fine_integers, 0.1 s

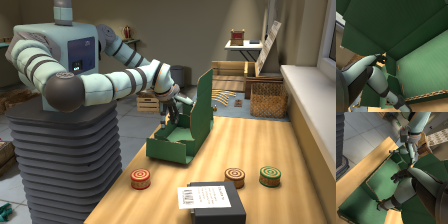R 468 -97 910, 4 -17 -98, 19 97 -16, 69, tips 13 -2 105, 18 80 105, 3 79 106. L 491 91 857, 3 1 -100, -98 -21 -3, 81, tips 13 29 91, 18 -109 90, 3 -108 92. Base. Camera 702 -930 1279, -25 90 -35, 96 26 -2
46753,-9685,90969,2860,30646,-2564,6899,1282,-206,10479,1774,7985,10549,347,7920,10581,49139,9061,85728,-24280,19570,-286,8060,1253,2874,9147,1820,-10908,8993,291,-10817,9180,0,0,0

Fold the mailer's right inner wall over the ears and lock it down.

47138,-10792,92851,3462,30711,-436,8060,1228,-1037,10375,1771,8833,10488,349,8941,10564,49170,9145,85126,-24365,19595,-103,8060,1301,2581,9350,1772,-10533,9249,363,-10679,9260,5,0,-2
